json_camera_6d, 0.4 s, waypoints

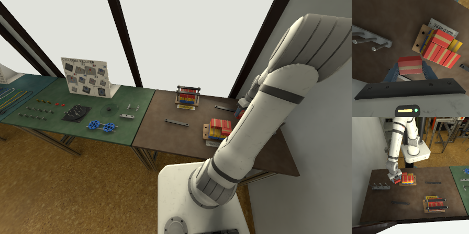R 406 -23 728, 1 60 80, -95 25 -18, 59. Base. Camera 741, 0 -61 -79
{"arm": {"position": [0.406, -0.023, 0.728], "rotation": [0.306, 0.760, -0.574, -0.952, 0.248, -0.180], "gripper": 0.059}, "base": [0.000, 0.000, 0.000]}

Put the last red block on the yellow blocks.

{"arm": {"position": [0.257, 0.041, 0.701], "rotation": [-0.135, 0.789, -0.599, -0.991, -0.109, 0.079], "gripper": 0.049}, "base": [0.000, 0.000, 0.000]}
